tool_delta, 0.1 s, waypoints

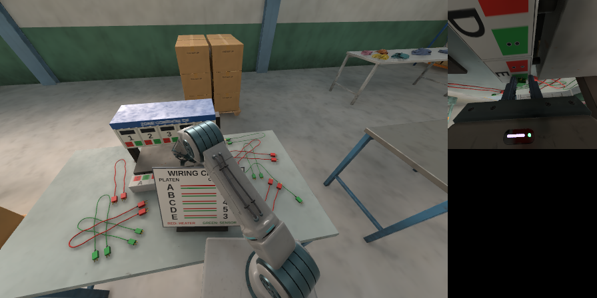R -71 688 550, 64 76 11, -17 0 99, 25. Base. Camera 764, 0 70 71, 100 0 0

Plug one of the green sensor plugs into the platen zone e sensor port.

R495501495500501500500 B500500500
